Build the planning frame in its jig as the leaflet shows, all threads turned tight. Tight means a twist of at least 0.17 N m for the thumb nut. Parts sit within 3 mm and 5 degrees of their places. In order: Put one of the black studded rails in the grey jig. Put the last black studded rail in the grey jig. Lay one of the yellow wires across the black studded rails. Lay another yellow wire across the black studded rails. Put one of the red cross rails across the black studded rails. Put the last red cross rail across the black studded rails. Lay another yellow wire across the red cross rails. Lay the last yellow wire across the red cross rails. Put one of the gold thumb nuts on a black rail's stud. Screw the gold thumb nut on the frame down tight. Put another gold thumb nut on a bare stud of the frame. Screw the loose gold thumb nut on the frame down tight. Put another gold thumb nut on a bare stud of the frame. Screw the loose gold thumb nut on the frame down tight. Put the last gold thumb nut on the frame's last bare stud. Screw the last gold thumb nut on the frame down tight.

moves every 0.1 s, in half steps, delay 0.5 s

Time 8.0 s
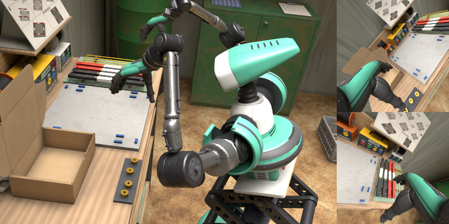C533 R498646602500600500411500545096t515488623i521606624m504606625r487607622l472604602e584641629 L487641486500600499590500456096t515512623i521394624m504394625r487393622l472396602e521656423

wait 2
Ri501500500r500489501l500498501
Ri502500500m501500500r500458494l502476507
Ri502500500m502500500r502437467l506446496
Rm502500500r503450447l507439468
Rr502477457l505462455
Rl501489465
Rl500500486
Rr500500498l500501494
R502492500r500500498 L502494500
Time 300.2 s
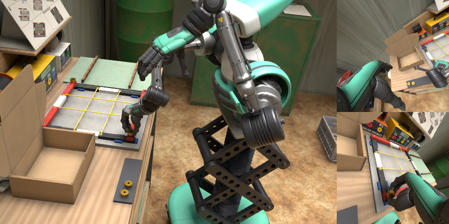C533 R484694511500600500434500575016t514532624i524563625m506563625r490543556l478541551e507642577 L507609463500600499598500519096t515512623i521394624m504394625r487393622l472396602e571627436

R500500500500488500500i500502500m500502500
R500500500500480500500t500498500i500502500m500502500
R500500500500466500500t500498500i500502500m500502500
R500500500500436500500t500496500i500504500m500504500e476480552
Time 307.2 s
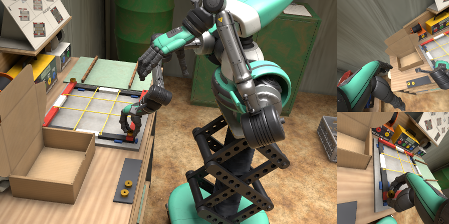C533 R483694511499600500420499560021t514528624i523566625m506563625r490543556l478542551e505641581 L507609463500600499598500519096t515512623i521394624m504394625r487393622l472396602e571627436

R500500502500392498500r500500502l500500502e494506583
R498500502500394500500r500500502
R498500502498402500500r500500502e501502544
R496498500498410498500r500500502l500500502
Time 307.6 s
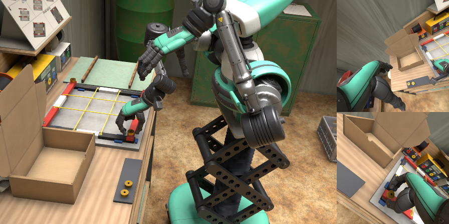C533 R483694512499600500401499489030t515525624i523569625m506571625r490541561l478540554e499637600 L507609463500600499598500519096t515512623i521394624m504394625r487393622l472396602e571627436

R496498498500414498500
R498500498500416498500r500499501
R498500500500416498500r500499501l501499501e500536472
R498500500500408498500
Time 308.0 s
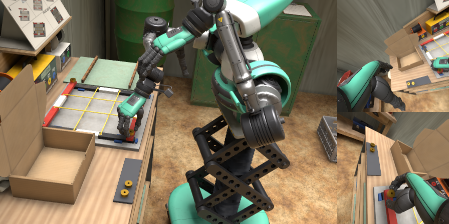C533 R483694512499600501440500420030t515524624i523569625m506569625r490541563l478540557e497637617 L507609463500600499598500519096t515512623i521394624m504394625r487393622l472396602e571627436

R498498498500396500500
R500500498500390500500e511516397
R500500498500390500500
R500498498500420500500
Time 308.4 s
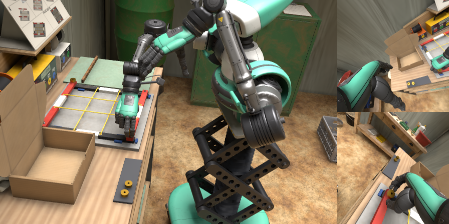C533 R483694512499600501501501400030t515524624i523569625m506569625r490541565l478540559e497642619 L507609463500600499598500519096t515512623i521394624m504394625r487393622l472396602e571627436

R502498500500466500500
hold
hold
hold
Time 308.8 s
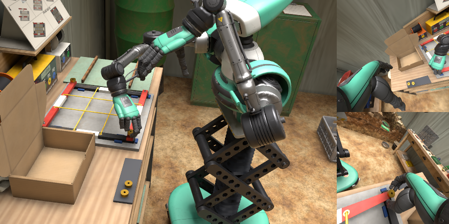C533 R483694512500600500568500427030t515524624i523569625m506569625r490540566l479539560e498648603 L507609463500600499598500519096t515512623i521394624m504394625r487393622l472396602e571627436

hold
R500500498t500503500i500497500m500496500
R500500498500504500500t500505500i500496500m500495500
R500498498500510500500i500496500m500495500
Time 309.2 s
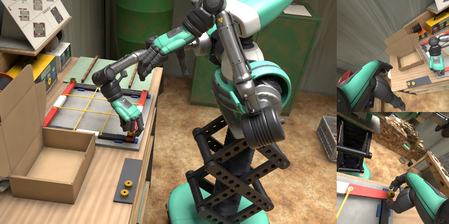C533 R483694512500600499590500455030t515524624i523569625m506569625r490540566l479539560e501648591 L507609463500600499598500519096t515512623i521394624m504394625r487393622l472396602e571627436

R500498500500522500500t500504500i500496500m500496500
R498500502500556502500t500502499i500499500m500498499e481498568
R498500502500588502500t501515496i499493498m499493497r500500498l500501498
R500500504498602500500t503526489i498487495m499488494r500500497l500500497e484486603
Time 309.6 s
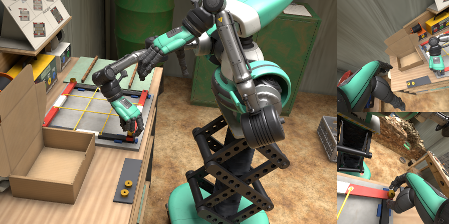C533 R483694512500600500589500455029t515525624i523568625m506569625r490540566l479539560e501648591 L507609463500600499598500519096t515512623i521394624m504394625r487393622l472396602e571627436

R502500504498604498500t504530487i498484494m499486493r500500497l501500497
R502498502498598498500i498483495m500486494r500500497l501500497
R504498500498588500500t504526489r500500497
R504498498498582502500t504525490i497485495m500487495r500500497l500500498e503438520
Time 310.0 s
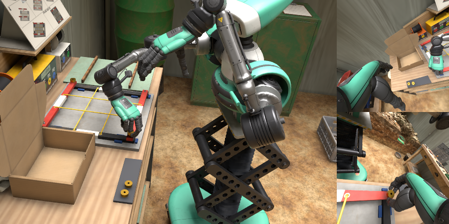C533 R483694511499600500578501437020t515530624i524565626m506563625r490540566l479539560e499648598 L507609463500600499598500519096t515512623i521394624m504394625r487393622l472396602e571627436

R504498498500582500500t505522492i497488496m499489496r500500497l500500498e502458504
R504500500500582500500t505517494i498491497m499492497l500500498e499502492
R504500498500590500500t504512497i498493498m499494498r500501497l500501498e498518472
R502498498500600500500t504509497i499495498m500496498l500501498
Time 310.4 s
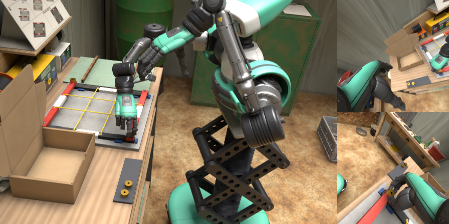C533 R482694512500600501514501401014t514534623i524564625m506562624r490540563l479539556e497643617 L507609463500600499598500519096t515512623i521394624m504394625r487393622l472396602e571627436

R502500496500606502500t503508498
R502500496500608502500m500497499r499501499l500501499e506496413
R502498496500608502500t503513496i499494498m500496498
R502498496502608500500t504519493i499491497m500493497r499501499l500501499e521504398
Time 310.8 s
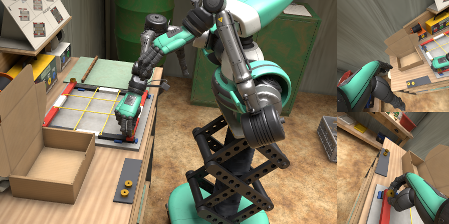C533 R483694512500600500454500411015t514533623i524564625m506561625r491540559l479539554e497636619 L507609463500600499598500519096t515512623i521394624m504394625r487393622l472396602e571627436

R500498496502608500500t504520493r500502499
R500500496502606500500t505521492i498490497m499492497e535516401
R500500498502606500500t505522492e539514409
R498498498502604500500e544506415
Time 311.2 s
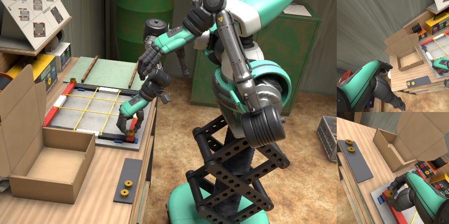C533 R483694512500600499405500467016t514531624i524564625m506561624r490541557l479540552e498637606 L507609464500600499598500519096t515512623i521394624m504394625r487393622l472396602e571627436

R498498498502572500500t505521493e534498443
R498498500502530500500t506520493
Rt506519493i499491497m500493497
R498498500500502500500t506517494
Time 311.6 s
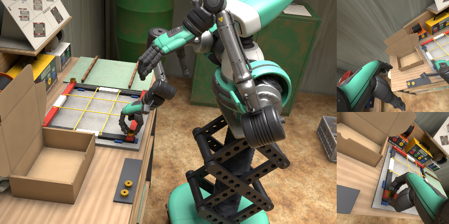C533 R484694511500600499410500545015t514532623i524563625m506561624r490543556l478541551e503639586 L508609463500600499598500519096t515512623i521394624m504394625r487393622l472396602e571627436

R498498500t505517495i499492498m501495498
Rt505516495
R500500500500500500500
hold
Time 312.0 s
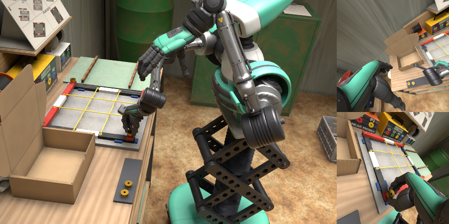C533 R484694511499600500444500583015t514532624i523563625m505561624r490543556l478541551e509640574 L507609463500600499598500519096t515512623i521394624m504394625r487393622l472396602e571627436

hold
hold
Rt504515495i499493498
R498500500500498498500t502507498i499496499m500498499
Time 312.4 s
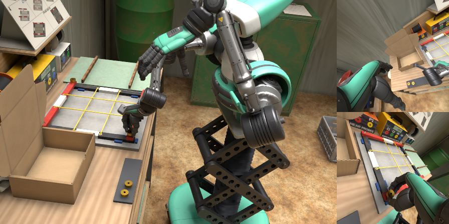C533 R484694511499600500445500583016t515532624i524564625m506561624r490543556l478541551e509640574 L507609463500600499598500519096t515512623i521394624m504394625r487393622l472396602e571627436

R496500500502496498500t500499500i500501500m500501500
R496498500502494498500
R498498500500490498500t500499500i500502500m500502500
R500500500500478498500t501499500i500502500m500502500
R502500502500464500500t501498500i500504500m500503500
R502500502500436500500t501495500m500506500r500500503l501498502
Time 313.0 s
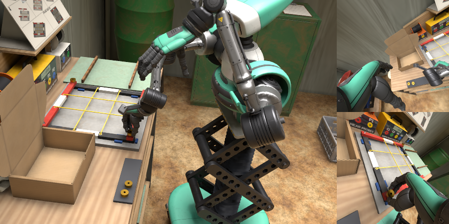C533 R484694511499600499444500583016t515531624i524564625m506561624r490543556l478541551e509640574 L507609463500600499598500519096t515512623i521394624m504394625r487393622l472396602e571627436

R502498502500410500500t500496500m500506500r500499504l500498505e465490573
R502500504502398498500r500498507l500499504e464500585
R500500504502396498500m500501500r500499504l500501504e467508595
R500500504500398500500r500500503l501500504
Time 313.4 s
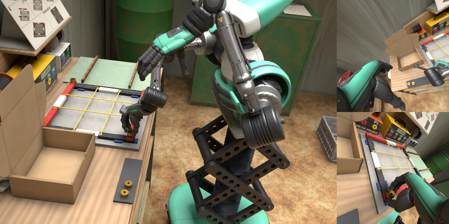C533 R483694511499600500437500578021t514529624i523566625m506564625r490543556l478541551e508639576 L507609463500600499598500519096t515512623i521394624m504394625r487393622l472396602e571627436

R500500502498398500500r500500502l501499504
R500498502500396500500r500500502
R500500502500396500500
R498500502500400498500r500499501e499510566
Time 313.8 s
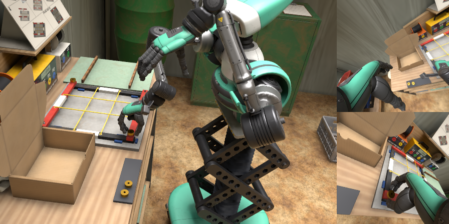C533 R483694511500600500404500528030t515525624i524569625m506570625r490542560l478540555e501637590 L507609463500600499598500519096t515512623i521394624m504394625r487393622l472396602e571627436

R496500502500406498500r500499501
R496498500498410498500
R496500498498412498500
R496500498500414498500
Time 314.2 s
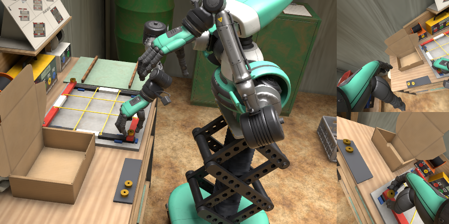C533 R484694512499600501412500452030t515525624i524569625m506570625r490541564l479539559e497639609 L507609463500600499598500519096t515512623i521394624m504394625r487393622l472396602e571627436

R498500500500412498500
R500500500500408498500
R498500498500402498500
R498500498500398500500e509506407
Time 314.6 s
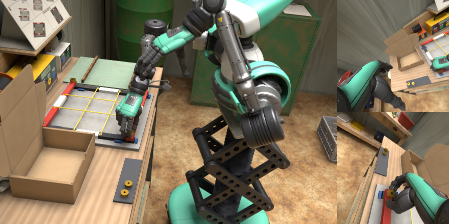C533 R483694512499600501466500406030t515525624i524569625m506570625r490540565l479539559e497642620 L507609463500600499598500519096t515512623i521394624m504394625r487393622l472396602e571627436

R500500498500396500500
R502498498500406500500e524472390
R502498500500442500500
hold
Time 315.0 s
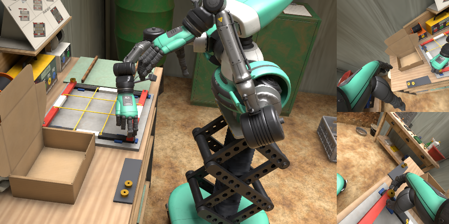C533 R483694512499600500531500405030t515525624i524569625m506570625r490540566l479539559e497649614 L507609463500600499598500519096t515512623i521394624m504394625r487393622l472396602e571627436

hold
hold
R500500498500502502500t500502500i500497500m500498500
R500500496500504502500t500504500i500496500m500496500
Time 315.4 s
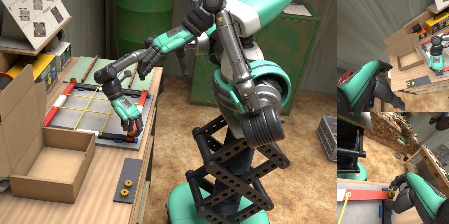C533 R483694512501600499587499451030t515525624i524569625m506570625r490540566l479539559e501648593 L507609463500600499598500519096t515512623i521394624m504394625r487393622l472396602e571627436

R500500498500510500500i500496500
R500500500500522500500t500503500i500495500m500496500
R500500502500556500500t500503500m500496500e481502570
R500500502500588500500i500501500m500496501
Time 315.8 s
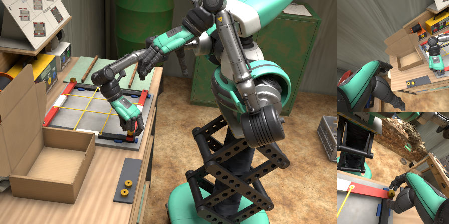C533 R483694512500600499591500459030t515525624i524569625m506570625r490540566l479539559e501647589 L507609464500600499598500519096t515512623i521394624m504394625r487393622l472396602e571627436

R498500504498604500500t500505499i499496499m500499500e482488610
R500500502498606500500t502519493i498489496m499492496r500500498l500501498
R502498502498598500500t504530487i497481494m499486493r500500497l500500497
R502498500498588500500l501500497
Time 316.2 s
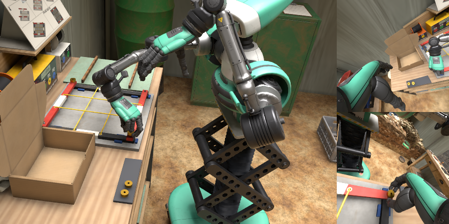C533 R483694511500600500587500451022t515528624i524565625m506566625r490540566l479539559e501648592 L507609463500600499598500519096t515512623i521394624m504394625r487393622l472396602e571627436

R502498500498582500500t505527489r500500497l501500498e504438522
R502498500500580500500t505525490i498483494m500489495r500500497l501501498e502458506
R502498500500582500500t504521492i498486495m500491496l500500498e500500496
R502498498500588500500t504517494i498488496m500494497r500500497l500500498
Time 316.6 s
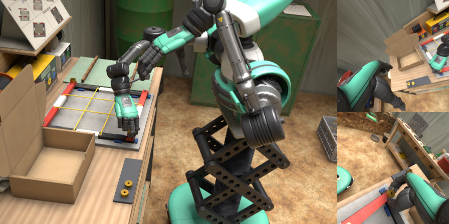C533 R483694512499600501534501406017t514532623i524564625m506563625r490540565l479539559e497645613 L507609463500600499598500519096t515512623i521394624m504394625r487393622l472396602e571627436

R502498498500596500500t504514496i498490497m500495498l500500498
R502498498500604500500t504512497i498491498m500496499r500501497l500501498
R502498498500608502500t504511497i498492498m500497499l500501498
R502498496500608502500t504511497
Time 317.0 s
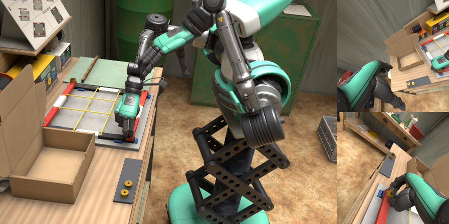C533 R483695512499600500472500404015t514533623i524563626m506562624r490540561l479540556e498635619 L507609463500600499598500519096t515512623i521394624m504394625r487393622l472396602e571627436

R502498496500608500500t504510497i499493498m500497499r499501499l500501499e519508400
R502498498502608500500
R502500498502608500500t504511497r499501499l500501499
R500500498502608498500t504512497r500502499
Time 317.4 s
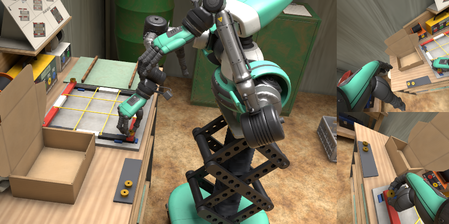C533 R483695512500600500417500445016t514532624i524563626m506562624r490540558l479540553e497635611 L507609463500600499598500519096t515512623i521394624m504394625r487393622l472396602e571627436

R500500500502606498500i498492498e544516411
R502498500502576500500e534496441
R502498500502534500500
Rt505511497i499493497
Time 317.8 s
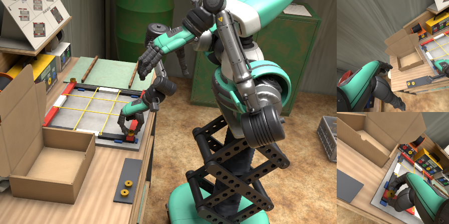C533 R483694511499600499402499521017t514531624i524563626m506562625r490542557l478541551e501637592 L507609463500600499598500519096t515512623i521394624m504394625r487393622l472396602e571627436

Rt505510497m500498499
Rt504509498i499494498
R500500500500498498500t502504499i499497500m500499500
Rt499500500i500500501m500501500
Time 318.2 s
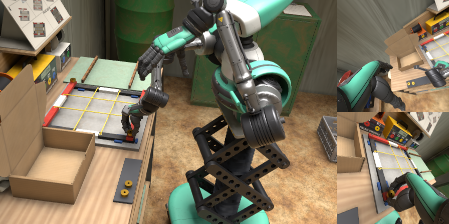C533 R483694511498600500439499579016t514531624i524563626m506562625r490543556l478542551e508640575 L507609463500600499598500519096t515512623i521394624m504394625r487393622l472396602e571627436

R500500502500494498500t499499500i500501500m500501500
R500500502500492498500t500498500i500501500m500502500
R502500500502482498500i500502500m500502500
R502500500502470498500t501496500i500504500m500504500
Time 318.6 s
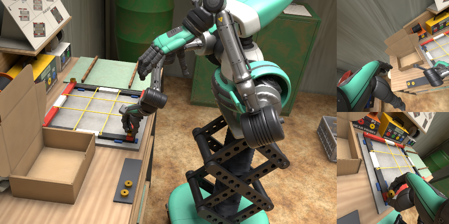C533 R483694511498600500442499581017t514531624i524563625m506562625r490543556l478542551e509640574 L507609463500600499598500519096t515512623i521394624m504394625r487393622l472396602e571627436

R502500502500446500500i500506499m500505500r500498504l500498504e479480540
R502500504500416500500t501497500i500504499r500499503l500499503e467484569
R502498504500400500500i500501499r500498507l501498506
R500500504500398498500r500499504l501500503
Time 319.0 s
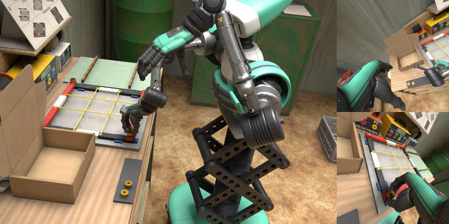C533 R483694511499600499439500579020t513529624i524565626m506564625r490543556l478542551e508640575 L507609463500600499598500519096t515512623i521394624m504394625r487393622l472396602e571627436

R498498504500396500500r500500504l500500503
R500498502500396500500r500500502l500500502
R500498502500396498500r500500502
R500500502500396498500e494506583
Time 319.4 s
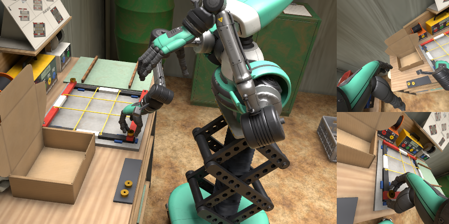C533 R483694511499600500412499548029t514525624i524570625m506569625r490542559l478540553e504637584 L507609463500600499598500519096t515512623i521394624m504394625r487393622l472396602e571627436

R498500502498400500500r500500501l500500501
R498500500498406498500r500499501
R496500500500412498500
R496498500500416498500r500499501
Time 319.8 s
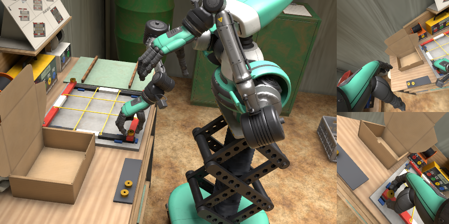C533 R483694512499600500404499472030t514525624i524569625m506570625r490541564l478540557e498636604 L507609463500600499598500519096t515512623i521394624m504394625r487393622l472396602e571627436

R496500500500416498500l501499501
R496500498498414498500
R498500498498410498500
R500500500500404500500
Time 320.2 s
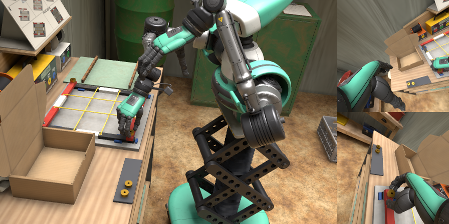C533 R484695512499600501449500414030t514525624i524569625m506570625r490541565l478540559e497638618 L507609463500600499598500519096t515512623i521394624m504394625r487393622l472396602e571627436

R500500500500400502500e506512413
R500500498500396500500
R500498498500396500500e523484376
R502498498500422500500
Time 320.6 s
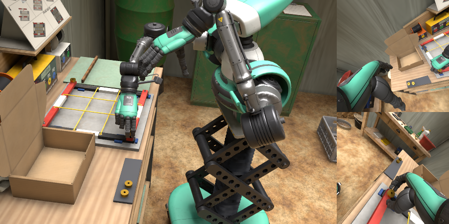C533 R483694512499600500510500401030t514525624i524569625m506570625r490540566l479539560e497645618 L507609463500600499598500519096t515512623i521394624m504394625r487393622l472396602e571627436

R500498498500464502500
R500498502
hold
Ri500501500
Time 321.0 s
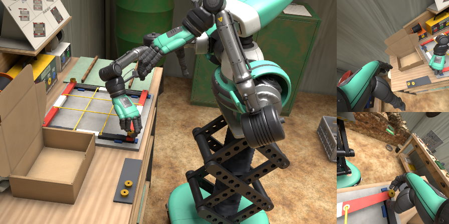C533 R482694512500600500574500433030t514525624i524569625m506570625r490540566l479539560e499650600 L507609463500600499598500519096t515512623i521394624m504394625r487393622l472396602e571627436

R500502500t501504500i500496500m500495500
R500504498502502500500
R500502500502508500500t500504500m500495500
R502500502502514500500t500503500i500496500m500496500
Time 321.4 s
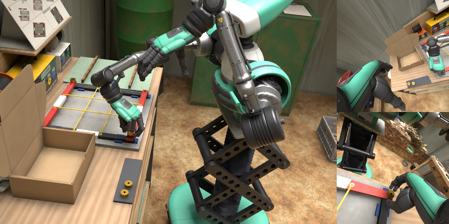C533 R483694512500600499593500463030t514525624i524569625m506570625r490540566l479539560e502647588 L507609463500600499598500519096t515512623i521394624m504394625r487393622l472396602e571627436

R500500502500540502500t500503500i500496500e482500553
R500500502500576502500t501508498i499497499m500496498l500500499
R500500504498598500500t503524491i498490496m499488494r500500497l500500498
R500500504498606500500t505535484i497484494m499482491l501500497e486486607
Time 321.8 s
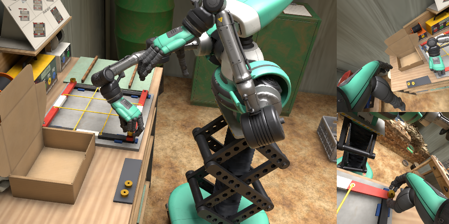C533 R483695512500600500593500462024t515527624i524567625m506566625r490540566l479539560e502648588 L507609463500600499598500519096t515512623i521394624m504394625r487393622l472396602e571627436

R500498502498602500500t504530486i498485494m499483492r500500497
R502496500498594500500i498484495r500500497l501501497
R502496500498588502500t503528488m500484493r500500497e501444540
R502498500498584502500t503525489i498486495m500485494r500500497l500500498
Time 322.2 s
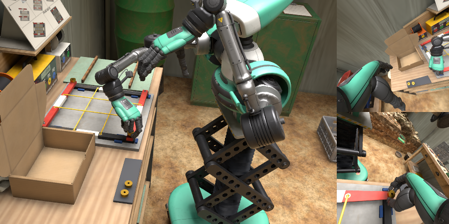C533 R483695512499600501577502436019t515530624i524563625m506564626r490540566l479539560e499648599 L507609463500600499598500519096t515512623i521394624m504394625r487393622l472396602e571627436

R502498500498582500500t502522491i497487495m500487494r500500497l500500498e502472504
R502498500500586500500t502517494i498491497m500490496l500500498e499512490
R502498500500598500500t501515495i498493498m501492497r500501498l500501498
R502498498498606502500t501514496r500501498l500501498
